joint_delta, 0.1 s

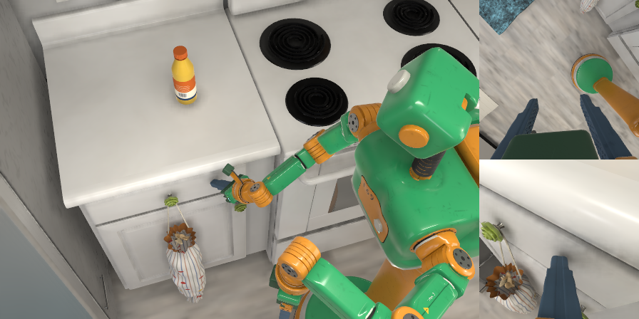R joints 11 25 -29 74 -25 -70 -83, 400 -366 69, 39 -66 -64, -86 -50 -1, 0. L joints 118 33 -89 85 -68 108 -160, 370 138 421, 0 -1 -100, -58 -81 1, 57. Torso joints 866. Camera 547 430 1450, -15 -52 -84, -96 29 -1

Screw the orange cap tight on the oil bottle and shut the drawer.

R499505503498503504499501 L500497500499500500502500
